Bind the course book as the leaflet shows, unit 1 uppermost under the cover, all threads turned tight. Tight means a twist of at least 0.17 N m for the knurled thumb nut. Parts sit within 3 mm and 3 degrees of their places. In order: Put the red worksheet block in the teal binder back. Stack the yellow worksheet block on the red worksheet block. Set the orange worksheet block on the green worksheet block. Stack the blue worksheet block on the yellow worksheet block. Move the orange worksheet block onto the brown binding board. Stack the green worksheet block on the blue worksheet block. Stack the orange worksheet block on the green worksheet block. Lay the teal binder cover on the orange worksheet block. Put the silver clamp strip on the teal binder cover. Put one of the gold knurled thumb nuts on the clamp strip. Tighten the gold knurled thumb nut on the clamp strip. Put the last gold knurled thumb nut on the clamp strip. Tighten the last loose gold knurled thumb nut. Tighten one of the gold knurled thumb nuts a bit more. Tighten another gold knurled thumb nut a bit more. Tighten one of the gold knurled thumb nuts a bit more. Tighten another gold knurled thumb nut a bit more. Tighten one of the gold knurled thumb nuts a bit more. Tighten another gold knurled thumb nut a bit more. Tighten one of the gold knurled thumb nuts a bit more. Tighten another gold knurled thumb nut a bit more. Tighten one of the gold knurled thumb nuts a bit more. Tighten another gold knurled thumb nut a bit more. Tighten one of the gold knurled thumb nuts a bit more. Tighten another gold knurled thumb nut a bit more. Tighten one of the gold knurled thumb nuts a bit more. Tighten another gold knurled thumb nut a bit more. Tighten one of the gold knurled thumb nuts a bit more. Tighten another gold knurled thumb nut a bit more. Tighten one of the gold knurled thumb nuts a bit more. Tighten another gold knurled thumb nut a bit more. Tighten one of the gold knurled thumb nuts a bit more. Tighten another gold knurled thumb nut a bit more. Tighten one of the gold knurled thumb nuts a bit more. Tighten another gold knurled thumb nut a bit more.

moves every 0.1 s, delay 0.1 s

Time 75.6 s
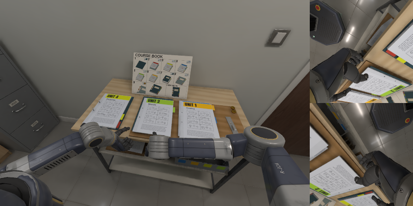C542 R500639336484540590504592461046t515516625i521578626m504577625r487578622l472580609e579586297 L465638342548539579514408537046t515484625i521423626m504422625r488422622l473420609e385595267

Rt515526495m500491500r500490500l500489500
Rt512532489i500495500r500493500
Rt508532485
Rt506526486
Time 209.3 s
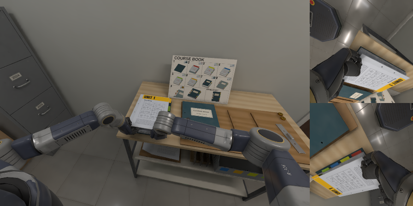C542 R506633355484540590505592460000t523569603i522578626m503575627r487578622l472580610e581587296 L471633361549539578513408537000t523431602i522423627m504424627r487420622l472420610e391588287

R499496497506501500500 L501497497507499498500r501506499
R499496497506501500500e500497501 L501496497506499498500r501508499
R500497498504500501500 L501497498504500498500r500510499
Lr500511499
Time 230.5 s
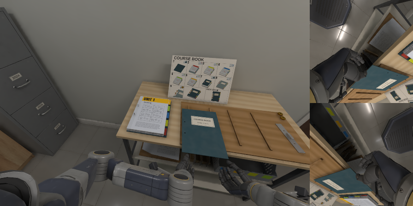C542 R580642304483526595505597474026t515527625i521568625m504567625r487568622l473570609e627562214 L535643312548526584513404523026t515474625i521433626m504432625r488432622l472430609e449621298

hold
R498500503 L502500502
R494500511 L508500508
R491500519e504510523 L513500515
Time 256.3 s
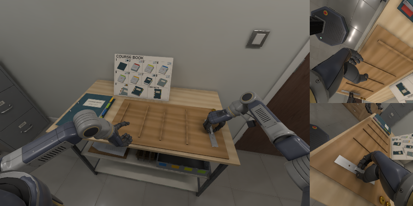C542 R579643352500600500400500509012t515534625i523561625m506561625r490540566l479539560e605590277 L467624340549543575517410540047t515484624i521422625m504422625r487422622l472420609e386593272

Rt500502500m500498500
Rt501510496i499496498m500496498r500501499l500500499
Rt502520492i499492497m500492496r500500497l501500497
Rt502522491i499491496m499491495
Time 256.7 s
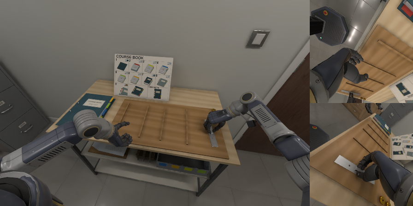C542 R579643352500600500400500509007t516537624i523559625m506559625r490540564l479539559e605590277 L467624340549543575517410540047t515484624i521422625m504422625r487422622l472420609e386593272

Ri498490496m499491495r500500497l501500497
Rm499490495r500500497l501500497
Ri498489496r500500497
Rt502521491r500500497l500500498
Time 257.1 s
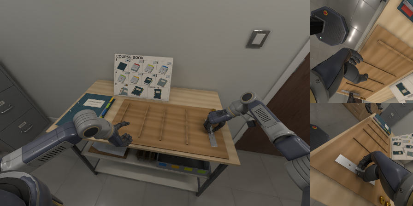C542 R579643352500600500400500509007t516537624i523559625m506558624r490540561l480539555e605590277 L467624340549543575517410540047t515484624i521422625m504422625r487422622l472420609e386593272

Rr500501497l500500498
R500497499
R500493499l500501498
R500487498r499501498
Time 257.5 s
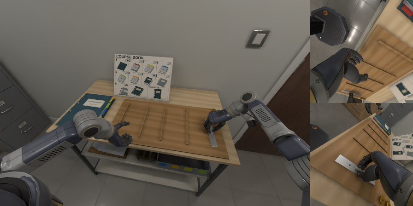C542 R579642352500600500400500509006t516537624i523559625m506559624r491541558l479539553e606589277 L466624340549543575517410540047t515484624i521422625m504422625r487422622l472420609e386593272

R500481496
R502477490
R504476480r500502499l500501499e516494485
R504479477
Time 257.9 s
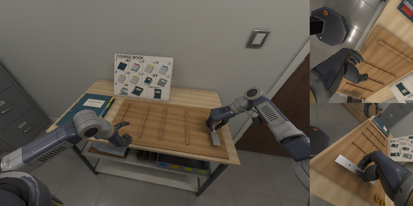C542 R579634349500600500400500509006t516537624i523559625m506559624r490541556l479540552e608588275 L467624340549543575517410540047t515484624i521422625m504422625r487422622l472420609e386593272

R503484480
R502490487
R501496494
R500499498t501520492l500501500
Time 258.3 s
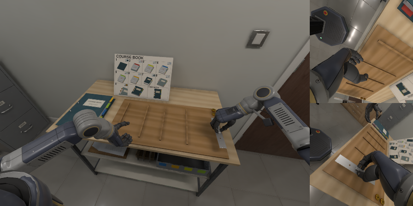C542 R580628342500600500400500509006t516537624i523559625m506559624r490543556l478541551e614587268 L466624340549543575517410540047t515484624i521422625m504422625r487422622l472420609e386593273

hold
hold
B501502501
B502506503
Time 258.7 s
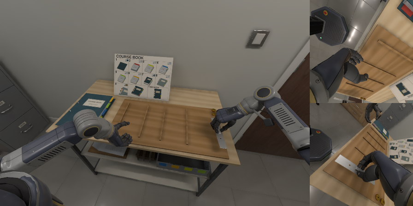C542 R580628342500600500400500509006t515537624i523559625m506559624r490543556l478542551e614587268 L466624340549543575517410540047t515484624i521422625m504422625r487422622l472420609e386593273

B504513507
R498499500500499500500 B506521512
B508528516
B510534519
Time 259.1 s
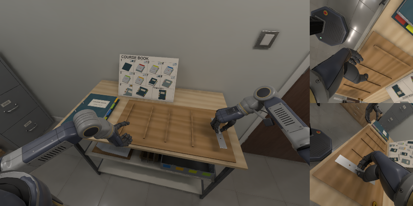C542 R580628342500600500400500508006t515537624i523559625m506559624r490543556l478542551e614587268 L466624340549543576517410540047t515484624i521422625m504422625r487422622l472420609e386593273

B512539522
B513545526
R499499499 B514550529
B515555531
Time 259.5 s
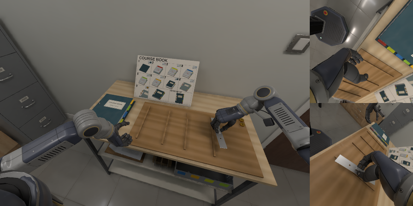C542 R580628342500600500400500508006t515537624i523559625m506559624r490543556l478542551e616587266 L466624340549543575517410540047t515484624i521422625m504422625r487422622l472420609e388593273

B517559533
B518563536
B518565537
B518567538
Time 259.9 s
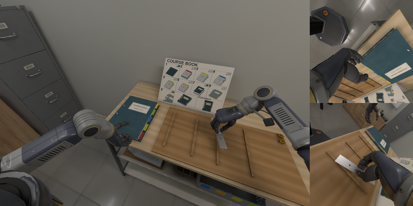C542 R580628342500600500400500508006t515537624i523559625m506559624r490543556l478542551e617587265 L466624340549543575517410540047t515484624i521422625m504422625r487422622l472420609e389593272

B519569539
B519569539
B518569539
B518568539
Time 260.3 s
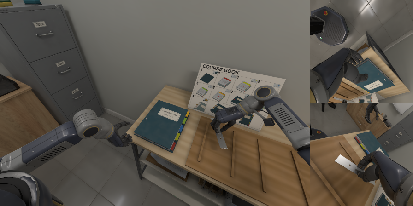C542 R580628342500600499400500508006t515537624i523559625m506559624r490543556l478542551e614587268 L466624339549543575517410540047t515484624i521422625m504422625r487422622l472420609e386593272

B518566537
B518563536
B517560534
Rt501519493m500491496 B516557532
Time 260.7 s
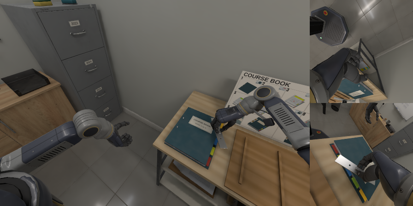C542 R580628342500600499400500508006t515537624i523559625m506559624r490543556l478542551e614587268 L467624339550543575517410540047t515484624i521422625m504422625r487422622l472420609e386593272

B515552530
B514547527
B512542524
B510536520
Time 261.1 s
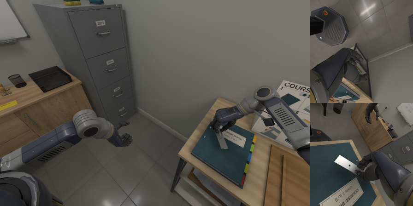C542 R581628342500600499400500508007t515537624i523558625m507559625r490543556l478542551e617587266 L467624339550543575517410540047t515484624i521422625m504422625r487422622l472420609e389593272

B509529517
Rt501518493i498491497 B507523513
B505516509
B503509505
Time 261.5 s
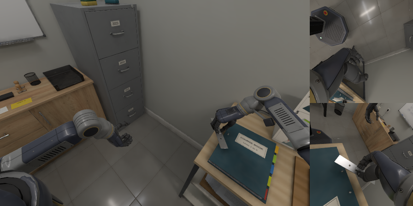C542 R581628342500600499400500508007t515537624i523559625m507559625r490543556l478542551e615587267 L467624339550543575517410540047t515484624i521422625m504422625r487422622l472420609e387593272

hold
hold
hold
hold
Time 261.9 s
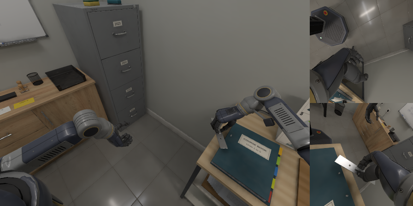C542 R580628342500600500400500508007t515537624i523559625m507559625r490543556l478542551e613587269 L466624340549543575517410540047t515484624i521422625m504422625r487422622l472420609e385593273

hold
R501500499500506500500
R505502498500513501500
R510504497501521501500
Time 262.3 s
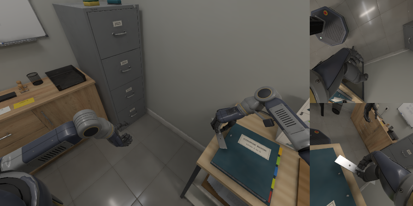C542 R582629342500600499402500518007t515537624i523559625m507559625r490543556l478542551e615588266 L467624340550543575517410540047t515484624i521422625m504422625r487422622l472420609e386593272

R511505496501527501500
R512505496501529501500e509512471
R511504497501528501500e507510473
R509504497500523501500e504508479
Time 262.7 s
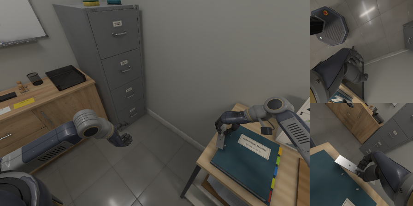C542 R586631341498600501417498556007t515537624i523559625m507559625r490543556l478542551e618594253 L466624340549543575517410540047t515484624i521422625m504422625r487422622l472420609e386593273

R506502498500516501500t502517493m499492496
R503501499500508501500
R501500499501503500500
Rt502518493i499490496m499491496
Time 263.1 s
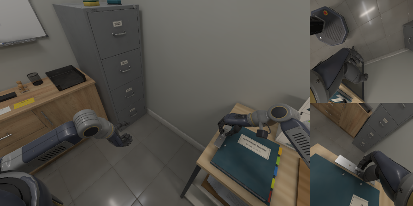C542 R588632341497600502427497568007t515537624i523559625m506559624r490543556l478542551e619596249 L467624340549543575517410540047t515484624i521422625m504422625r487422622l472420609e386593273

Rt502519493i499489496
Rt502520492m500490496
R502500496
R505501494
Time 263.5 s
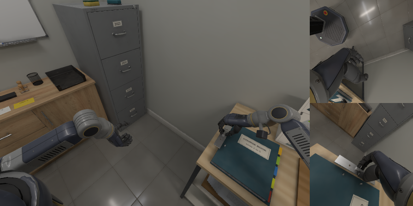C542 R588632340498600502427497568007t515537624i523558625m506559625r490543556l478542551e619596249 L467624340549543575517410540047t515484624i521422625m504422625r487422622l472420609e386593273

R509503490499500500500
R511504488t502519493i498490496m499491495
R509503489
R506502492500500501500
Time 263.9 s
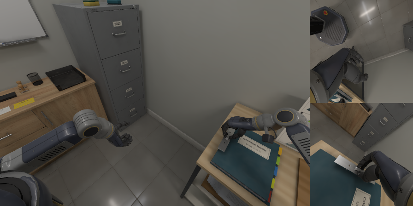C542 R592634336497600501427497569007t515537624i523558625m507558625r490543556l478542551e619597246 L466624340549543575517410540047t515484624i521422625m504422625r487422622l472420609e386593273

R503500496
hold
R500499499
hold
hold
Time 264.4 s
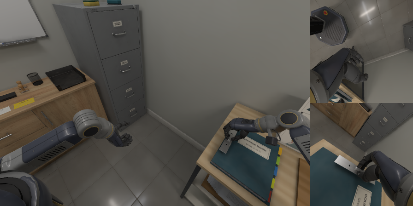C542 R594634335497600501427497568007t515536624i523558625m507558624r490543556l478542551e619598244 L467624340549543575517410540047t515484624i521422625m504422625r487422622l472420609e386593273

R499501500
R499502500
R499503500
R500503500
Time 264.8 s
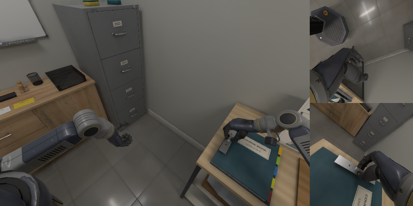C542 R593635335497600501427497568007t515536624i523558625m507558624r490543556l478542551e619598244 L466624340549543575517410540047t515484624i521422625m504422625r487422622l472420609e386593273

R500504499
R500505499
R500505499
R500505499
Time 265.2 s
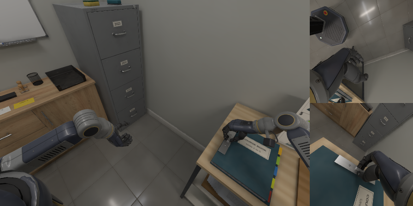C542 R593638335496600501427497568007t515536624i523558625m507558624r490543556l478542551e618600244 L466624340549543575517410540047t515484624i521422625m504422625r487422622l472420609e386593273

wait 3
Rt502515494i499493497m499493497
Rt500505498i500498499m500498499
Rt500499500i500501500m500501500
Rt500498500i500502500m500502500
Rt500497500i500503500m500503500
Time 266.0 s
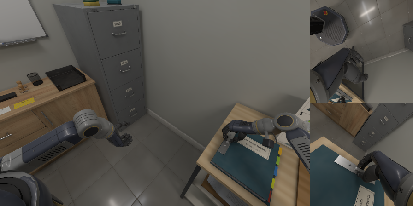C542 R593638335497600501427497568010t515535624i523560625m507560624r490543556l478542551e618600244 L467624340549543575517410540047t515484624i521422625m504422625r487422622l472420609e386593273

Rt500496500i500504500m500504500
Rt500487500i500510500m500510500r500498504l501498502
Rt500489501m500509501r500499504l500499503
Ri500506501r500498507l501498505
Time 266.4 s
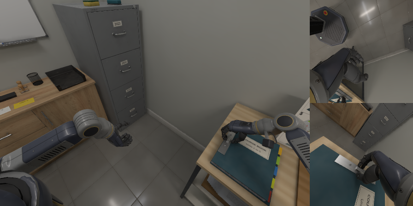C542 R593638335497600501427497568025t515527624i523567625m507567624r490542558l478541552e618600244 L466624340549543575517410540047t515484624i521422625m504422625r487422622l472420609e386593273

Rt500498500l500499503
Rr500500504l501498503
Rr500500502l501499503
Rr500500502
R500498499
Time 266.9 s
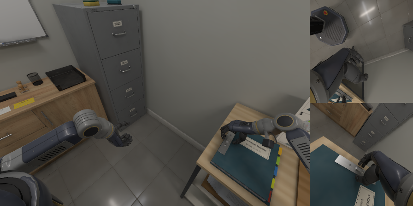C542 R593638335497600501427497568033t515523624i524571626m507571625r490541564l479539558e618600244 L466624340549543575517410540047t515484624i521422625m504422625r487422622l472420609e386593273

R500496499r500500501l500500501
R500489500e504492502
R499483500501501500500
R497482500505504503500
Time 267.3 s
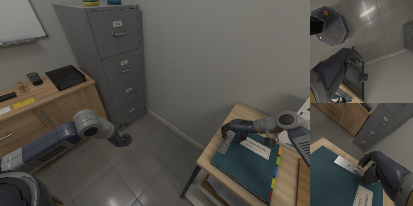C542 R594635335497600501427497569033t515523624i524571626m507571625r490541566l479538559e619599244 L466624340549543575517410540047t515484624i521422625m504422625r487422622l472420609e386593273

R494484501510508507500
R492489502515512511500
R490492503519515513500
R489494504521517514500
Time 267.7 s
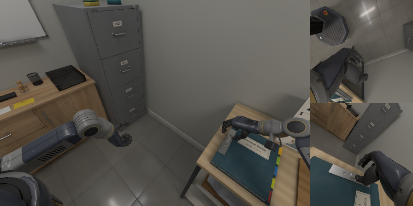C542 R590629338484596524442471577033t515523624i524571626m507571625r490541566l479538559e614609233 L466624340549543575517410540047t515484624i521422625m504422625r487422622l472420609e386593273

R489494504520516513500e464540472
R491495503516513511500e467531480
R494497502512509508500e472522488
R497499501507504504500
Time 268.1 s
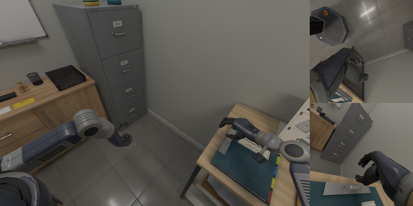C542 R586626341477583550465445575033t515523624i524571626m507571625r490541566l479538559e599623224 L467624340549543575517410540047t515484624i521422625m504422625r487422622l472420609e386593273

R498499500502501501500
hold
R500500499
hold
B498497500
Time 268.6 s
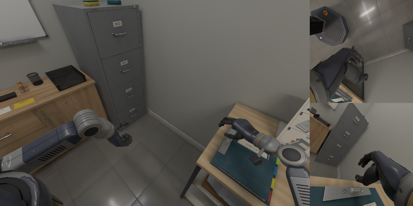C542 R585626341477582552466443575033t515523624i524571626m507571625r490541566l479538559e598624224 L467624340549543575517410540047t515484624i521422625m504422625r487422622l472420609e386593273

B495492499
B492486498
B489481498
B485476498
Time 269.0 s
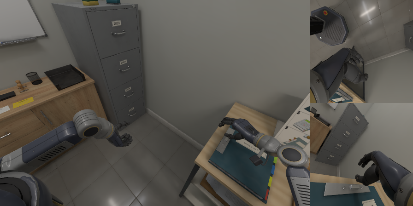C542 R586626341477582552466443575033t515523624i524571626m507571625r490541566l479538559e600624222 L467624340550543575517410540047t515484624i521422625m504422625r487422622l472420609e388593271

B482471497
B479466496
B477461496
B474457496
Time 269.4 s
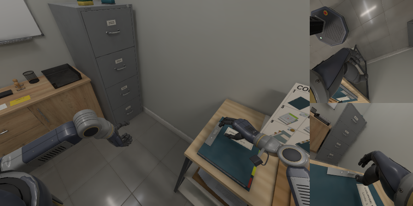C542 R586626341477582552466443575033t515523624i524571626m507571625r490541566l479538559e598624223 L467624340550543575517410540047t515484624i521422625m504422625r487422622l472420609e386593272

B472453495
B470450495
B468447495
B466444494
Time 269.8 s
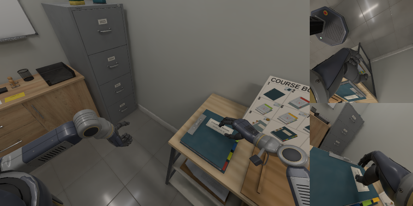C542 R586626341477582552466443575033t515523624i524571626m507571625r490541566l479538559e601624221 L467624340550543575517410540047t515484624i521422625m504422625r487422622l472420609e389593270

B464442493
B463441494
B463439494
B463438494
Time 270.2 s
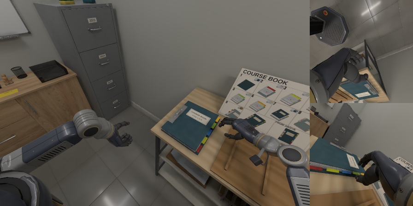C542 R586626341477582552466443575033t515523624i524571626m507571625r490541566l479538559e601624221 L467624340549543575517410540047t515484624i521422625m504422625r487422622l472420609e389593270

B462438493
B462439493
B463440494
B464441494
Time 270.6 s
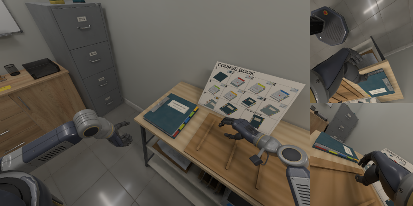C542 R585627341477582552466443575033t515523624i524571626m507571625r490541566l479538559e601624221 L466624340549543575517410540047t515484624i521422625m504422625r487422622l472420609e388593271

B465442494
B466444494
B468447495
B470451495
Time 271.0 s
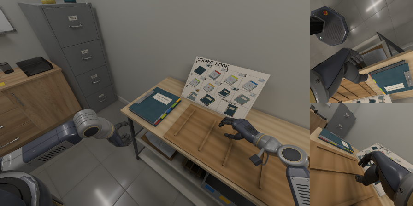C542 R585627341476582552466443575033t515523624i524571626m507571625r490541566l479538559e600624222 L466624340549543575517410540047t515484624i521422625m504422625r487422622l472420609e388593271

B472455495
B475458495
B478462496
B480467497
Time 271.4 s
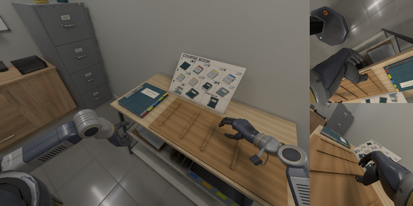C541 R586626341477582552466443575033t515523624i524571626m507571625r490541566l479538559e600624223 L467624340549543575517410540047t515484624i521422625m504422625r487422622l472420609e387593272

B483472497
B486477498
B489483498
B492488499
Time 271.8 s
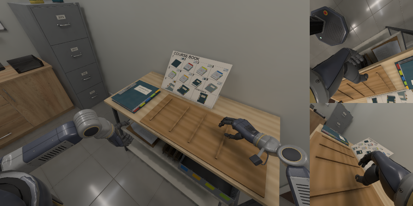C541 R585627341476582552466443575033t515523624i524571626m507571625r490541566l479538559e598624224 L466624340549543575517410540047t515484624i521422625m504422625r487422622l472420609e386593273

B496493499
hold
hold
hold
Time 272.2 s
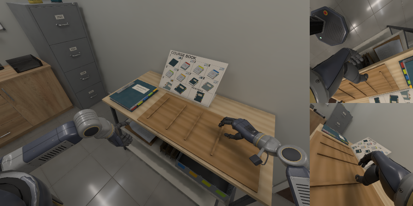C542 R585627341476582552466443575033t515523624i524571626m507571625r490541566l479538559e598624224 L466624340549543575517410540047t515484624i521422625m504422625r487422622l472420609e386593273

hold
hold
hold
hold
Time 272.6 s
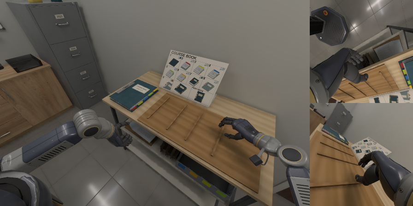C542 R586626341477582552466443575033t515523624i524571626m507571625r490541566l479538559e598624224 L467624340549543575517410540047t515484624i521422625m504422625r487422622l472420609e386593273

hold
R511500499496500498500
R525502500491501496500
R540503501486501494500
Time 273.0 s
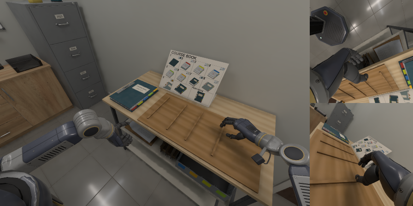C542 R591627341479586547465449579033t515523624i524571626m507571625r490541566l479538559e603620225 L467624340549543575517410540047t515484624i521422625m504422625r487422622l472420609e386593273

R550504501482501492500e539461518
R555504501480501491500e538455522
R554504501479501491500e530456527
R553505502480502491500e522459530
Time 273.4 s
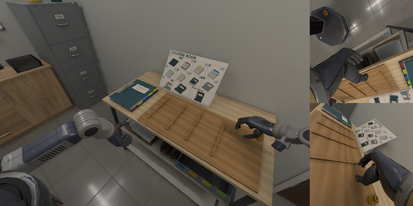C542 R614630340491598519461479590033t515523624i524571626m507571625r490541566l479538559e618602235 L466624340549543575517410540047t515484624i521422625m504422625r487422622l472420609e386593273

R551506502483502492500e515464530
R542509500488501494500
R533511499494500496500
R523511499498500498500
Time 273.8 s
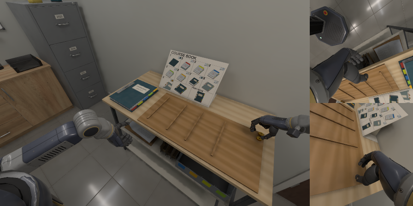C542 R632634340499600501462499592033t515523624i524571626m507571625r490541566l479538559e622592243 L466624340549543575517410540047t515484624i521422625m504422625r487422622l472420609e386593272

R514508499
R507504499
hold
hold
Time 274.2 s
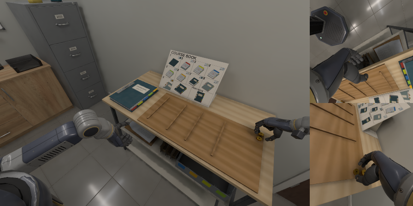C542 R638637340500600500462500592033t515523624i524571626m507571625r490541566l479538559e621592247 L466624340549543575517410540047t515484624i521422625m504422625r487422622l472420609e386593273

hold
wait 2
R500504499
R500508499
R500510499
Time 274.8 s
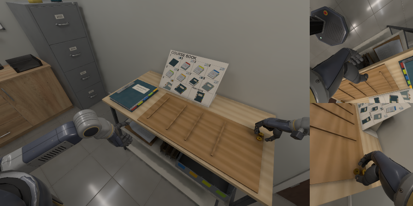C542 R638639340500600500462500592033t515523624i524571626m507571625r490541566l479538559e621593247 L466624340549543575517410540047t515484624i521422625m504422625r487422622l472420609e386593273

R500511499
R500510499
R500506500
R500503499
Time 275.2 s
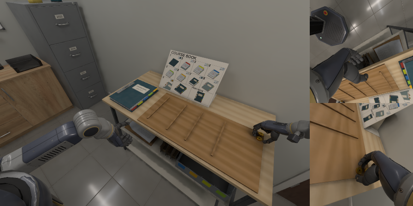C542 R638643340500600500462500592033t515523624i524571626m507571625r490541566l479538559e620594247 L466624340549543575517410540047t515484624i521422625m504422625r487422622l472420609e386593273

hold
R499499499
hold
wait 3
R499499499
